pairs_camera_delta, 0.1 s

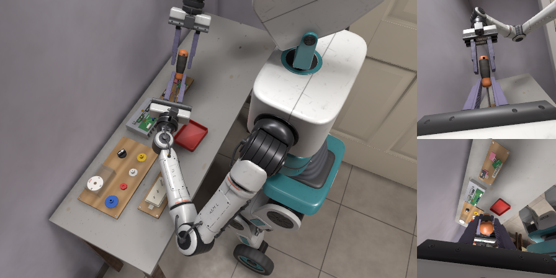R -91 -257 1174, -23 87 44, 97 21 9, 43. L -102 -211 1187, 14 -86 48, 97 21 9, 26. Base. Camera 1887, -1 -53 -85

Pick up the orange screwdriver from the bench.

R: position x=-2 y=+7 z=+4 | L: position x=+0 y=+0 z=+0 rotation rx=+0.1 ry=+0.0 rz=+0.0 grip=-26 | base forward=+0 left=+0 turn_left=+0.0
